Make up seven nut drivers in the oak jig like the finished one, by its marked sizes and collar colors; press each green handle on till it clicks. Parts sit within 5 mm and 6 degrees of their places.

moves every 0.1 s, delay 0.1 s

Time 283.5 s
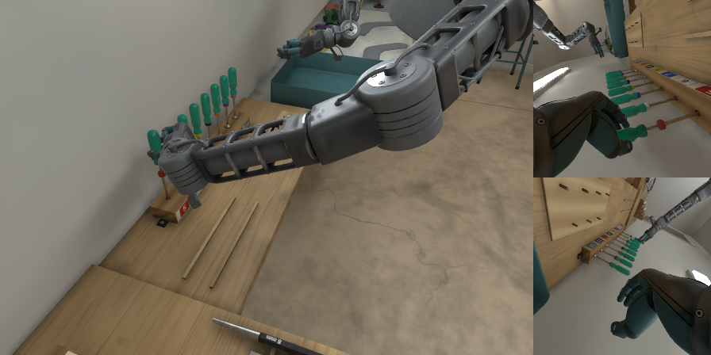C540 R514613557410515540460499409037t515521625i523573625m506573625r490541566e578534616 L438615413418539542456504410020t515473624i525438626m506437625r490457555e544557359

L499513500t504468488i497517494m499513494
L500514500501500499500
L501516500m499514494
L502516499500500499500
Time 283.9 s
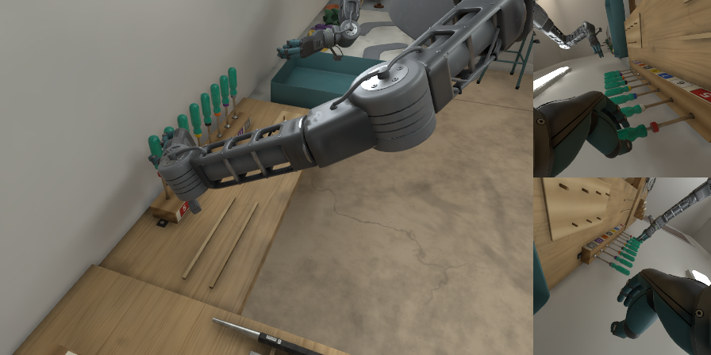C540 R514613557410515540460499409037t515521625i523573625m506573625r490541566e578534616 L438620413419540543456507411019t515472624i525439626m506437625r490457556e543561362

L502516499499500499500
L504518498498500498500t506467486i496518493m500515493r500500499
L506521498t508463484i496520492m500517492
L507521498t508461482i495522491m499519491
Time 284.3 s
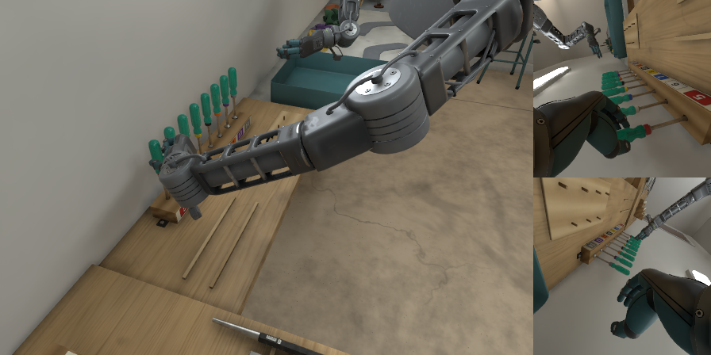C540 R514613556409515540460499409037t515521625i523573625m506573625r490541566e577534616 L438623413419540543456507411018t510471624i525439626m506437625r490457556e542562363

L507521498498500498500t511459481i495523490m499520490
L506520498
L505518499t515460481
hold
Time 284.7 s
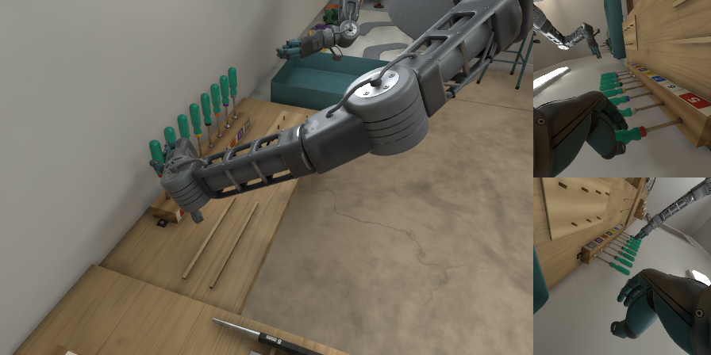C540 R514613556409515540460499409037t515521625i523573625m506573625r490541566e577534616 L438625413420540544455507411017t504471623i521440625m508437625r490457555e542563364

L506518498
hold
hold
L503509499498500499500t508478494i500512496m498510496
L501502500499500500500t501500500i500501500m500501500
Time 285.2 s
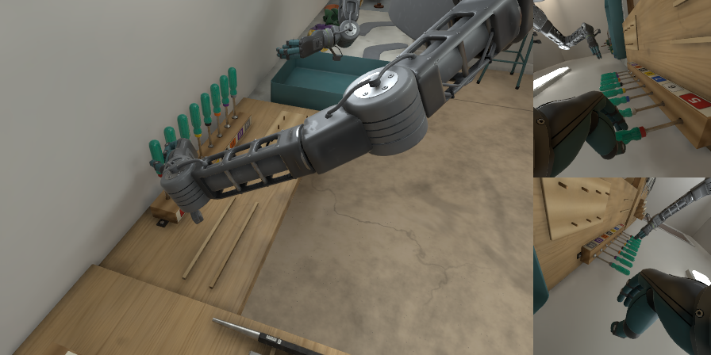C540 R514613556409515540460499409037t515521625i523573625m506573625r490541566e577534616 L438625413420540544455508411017t504471623i521440625m508437625r490457555e542563364

L501500501500500500500t500502500i500498500m500498500
Lt500503500i499496500m501496500
Lt503508500i500489500m500490500r500501503
Lt509509501i501488500r500502506
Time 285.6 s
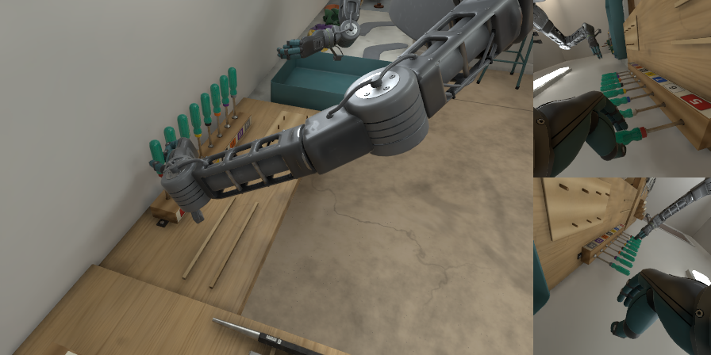C540 R514613557410515540460499409037t515521625i523573625m506573625r490541566e578534616 L438625413420541544455508411023t503474623i521437626m508435625r490457555e542563364

Lt509505501i502492500m499494500r500503507
L501500499t507500501m499499500r500502506
L509497495t504498500i502500500m499500500r500500505
L520492489
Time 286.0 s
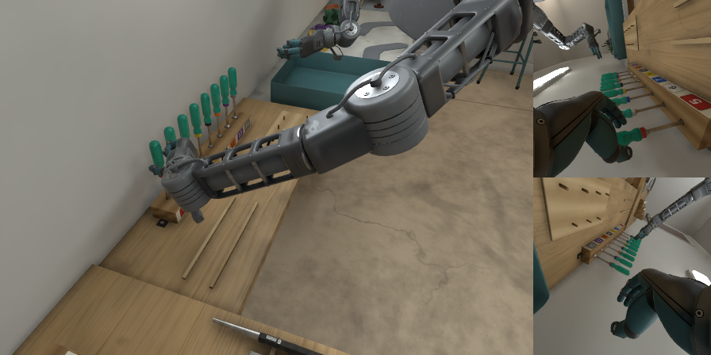C540 R514613557410515540460499409037t515521625i523573625m506573625r490541566e578534616 L439625413420541544455508411039t513480624i522427626m507427626r490460563e543563363

L535484483m499500500
L546477480r500500501e541476454
L551472481e547472455
L549473484e544476464
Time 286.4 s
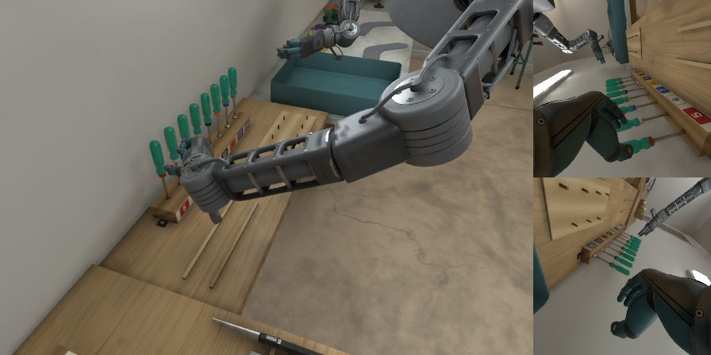C540 R514613557409515540460499408037t515521625i523573625m506573625r490541566e578533616 L453618407420541543456507411037t514479624i524427626m506427626r490459566e558555346

L538482490e535484476
L526493495
L512499498
hold
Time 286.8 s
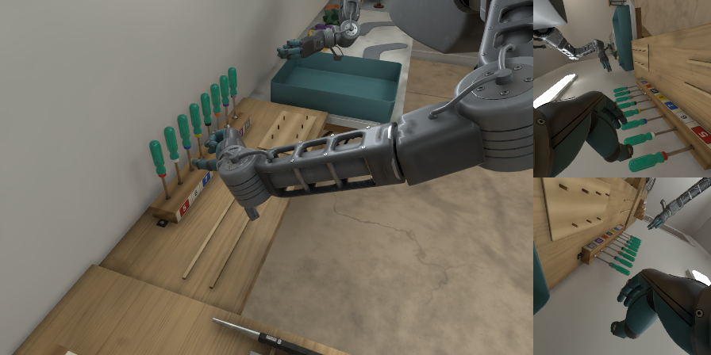C540 R514613557409515540460499408037t515521625i523573625m506573625r490541566e578534616 L467612403420541543456508411037t514479624i524427626m506427626r490460566e569550339

L500500500
hold
hold
hold
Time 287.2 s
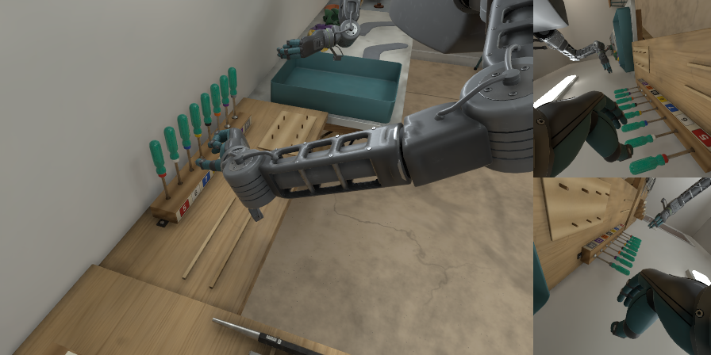C540 R514613557410515540460499409037t515521625i523573625m506573625r490541566e578534616 L468612403420541544455508411037t514479624i524427626m506427626r490460566e569550339

hold
hold
hold
hold
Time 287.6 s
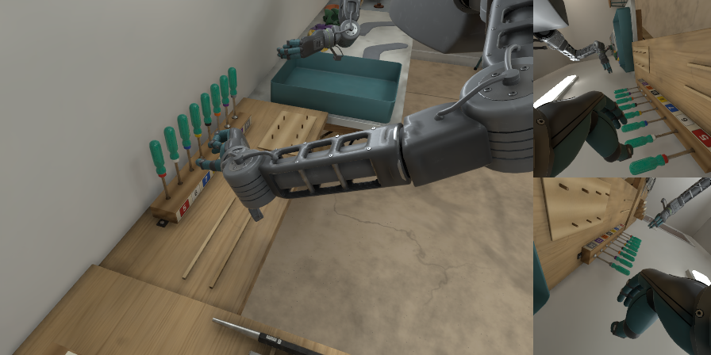C540 R514613557410515540460499409037t515521625i523573625m506573625r490541566e578534616 L468612403420541544455508411037t514479624i524427626m506427626r490460566e569550339

hold
hold
hold
hold
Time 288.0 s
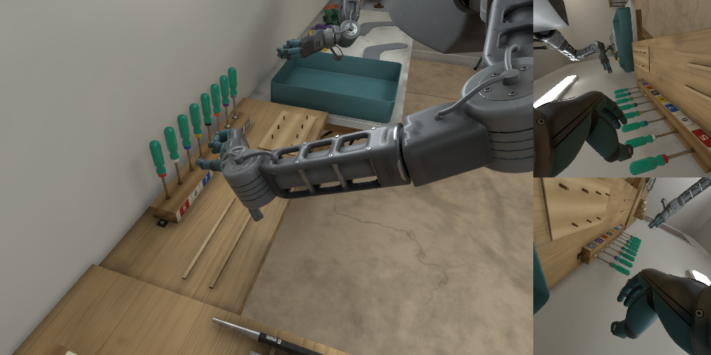C540 R514613557410515540460499409037t515521625i523573625m506573625r490541566e577534616 L468612403420541544455508411037t514479624i524427626m506427626r490460566e569550339

done
